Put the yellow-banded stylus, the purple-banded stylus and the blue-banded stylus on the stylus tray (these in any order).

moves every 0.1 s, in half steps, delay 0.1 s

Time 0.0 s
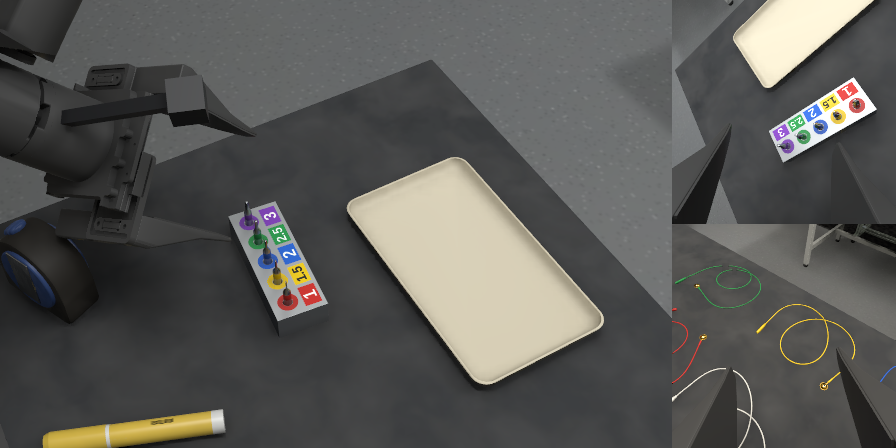C550 R568630244539544581592473471075 L480632372565571527483549415075

hold
L500500503506510505500
L499500507515524510490
L499498510526538515500
L498500511534548519490
L497504513537556525500
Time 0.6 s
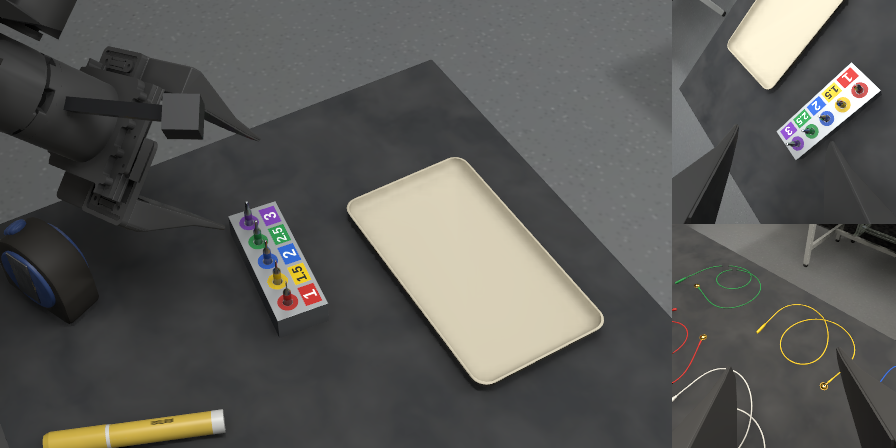C550 R568630244539544581592473471075 L480632374564573525464557427055

L497508516538562526491
L498508514543568527500
L498512511544570528490
L496512510547572531500
L498514506547574531491
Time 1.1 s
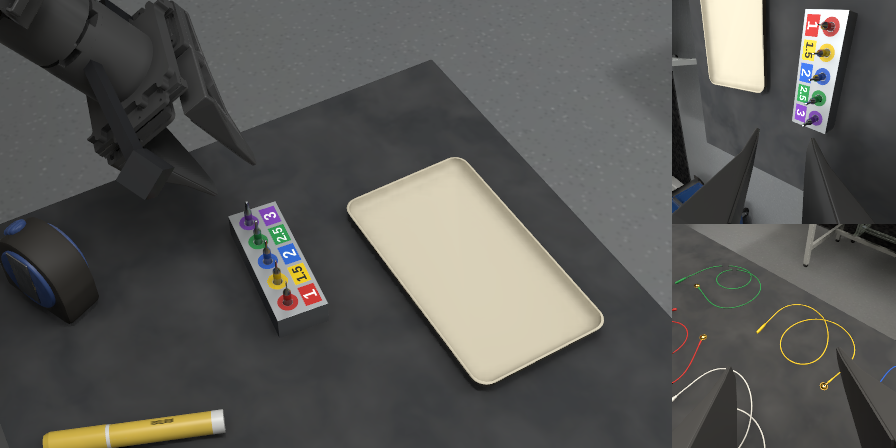C550 R568630244539544581592473471075 L480635377557580518420560489036

L500514503547574531500
L502514501547572531490
L503512500546570530500
L502510501541566529500
L500510500538560526500
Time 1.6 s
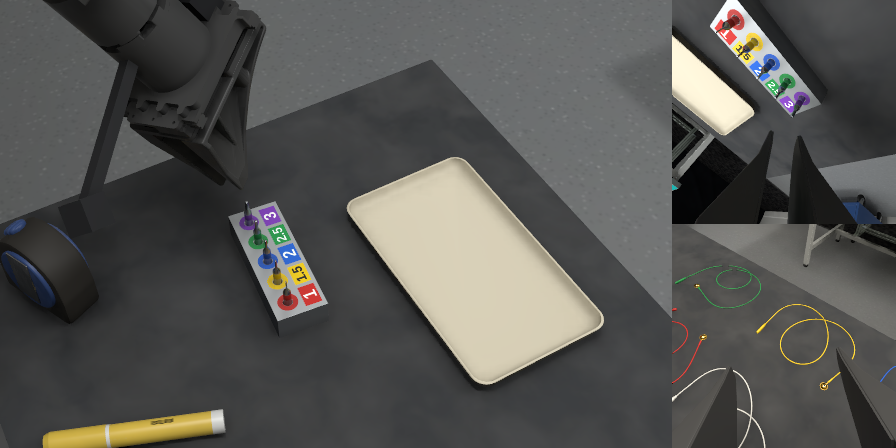C550 R568630244539544581592473471075 L480638378548585519421533552017

L500510500535554523500
L501508498529544518500
L503506500521532513500
L502504501512518508500
L500504500
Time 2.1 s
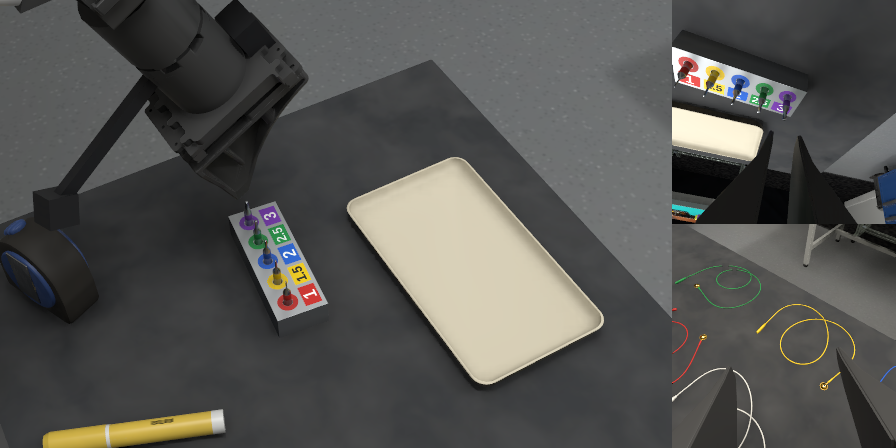C550 R568630244539544581592473471075 L480640378542587523445505583017

hold
hold
L507520501502502501500
L511538502
L510546504500502500500
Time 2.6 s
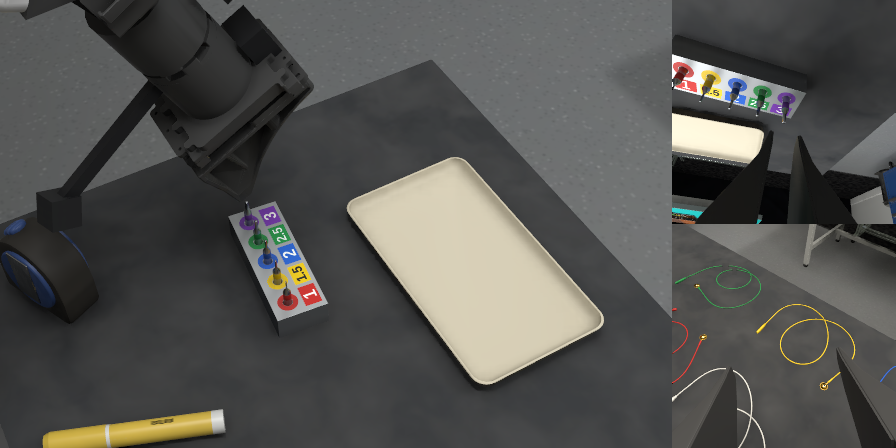C550 R568630244539544581592473471075 L481642378542587524446503584017

L506542502
L503532500
L500524500
hold
hold
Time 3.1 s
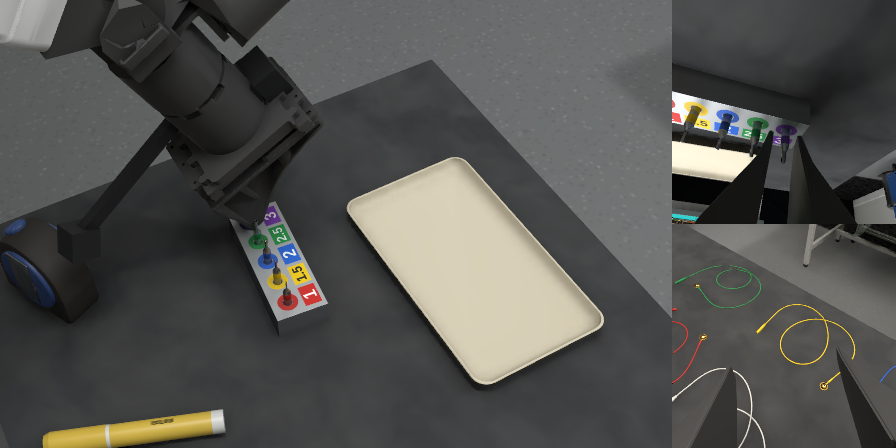C550 R568630244539544581592473471075 L482650378543587524446504584017

hold
L498504499500500500483
hold
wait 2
L498500499
L500492500
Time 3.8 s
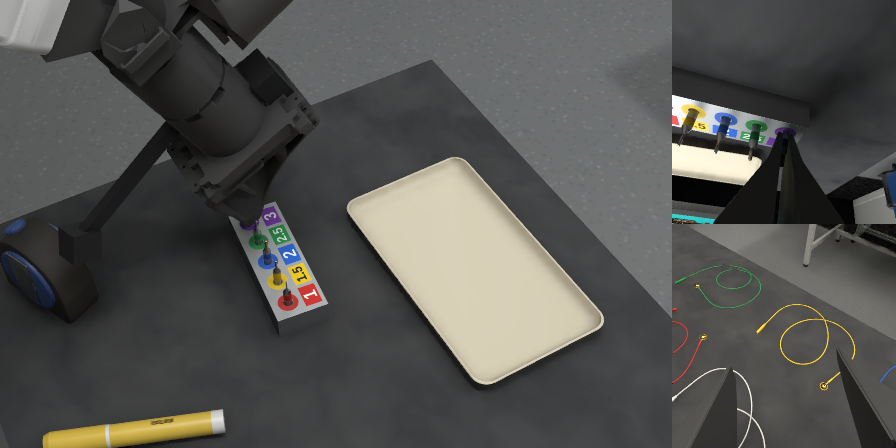C550 R568630244539544581592473471075 L482650378543587524446504584004

L501478498
L501458498
L500448500
L500460500
hold
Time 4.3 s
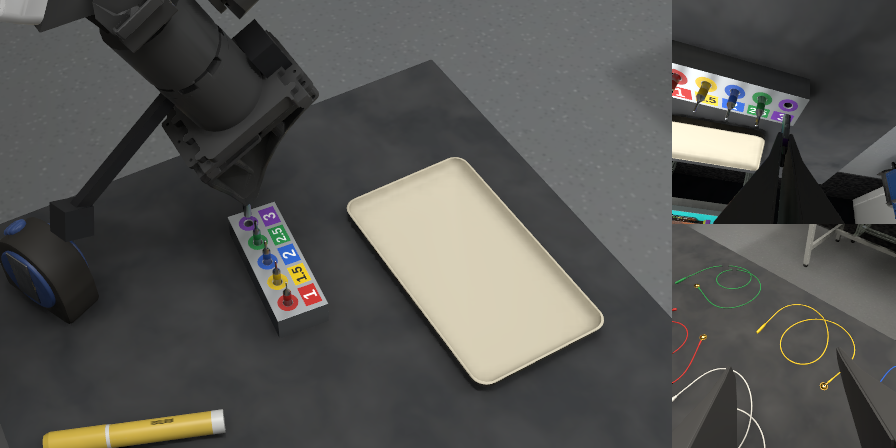C550 R568630244539544581592473471075 L482642378543587524446504584004

hold
hold
L533494502500504500500
L568490504500508500500
L601492506500514500500
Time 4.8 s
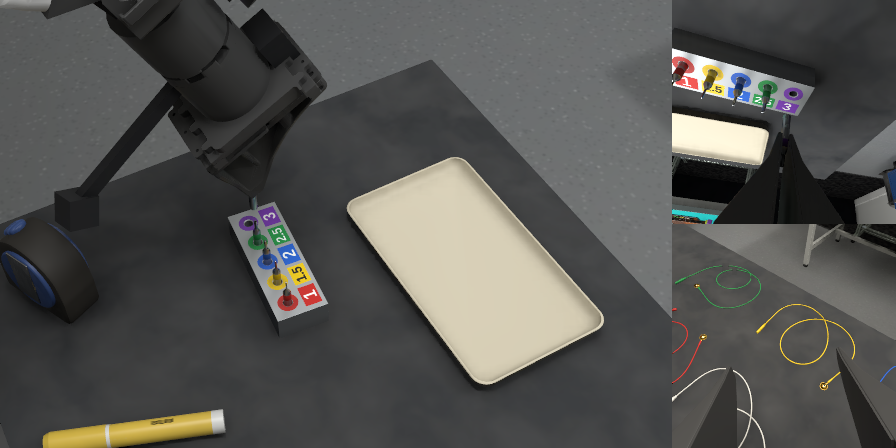C550 R568630244539544581592473471075 L488641378543587522448504586004

L612498506500516500500
L617512507500516500500
L608528507500514500500
L578542505500512500500
L547548501500510500500
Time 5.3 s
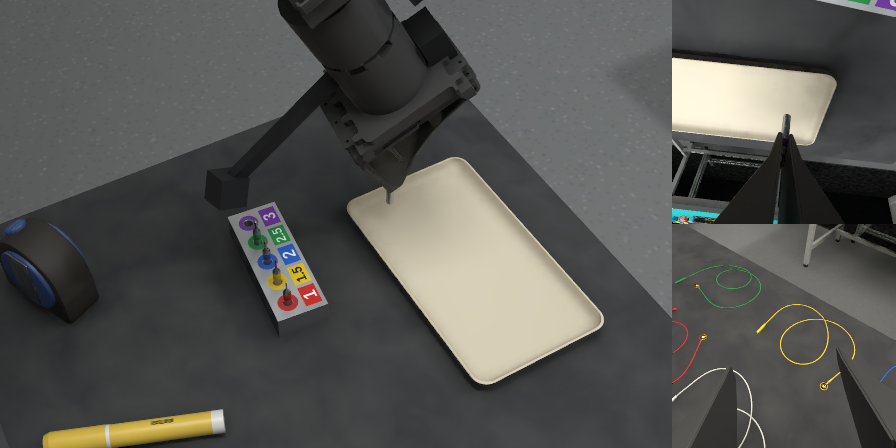C550 R568630244539544581592473471075 L512644380546587518458504591004

L521542500
L510532501
L501518498
hold
hold
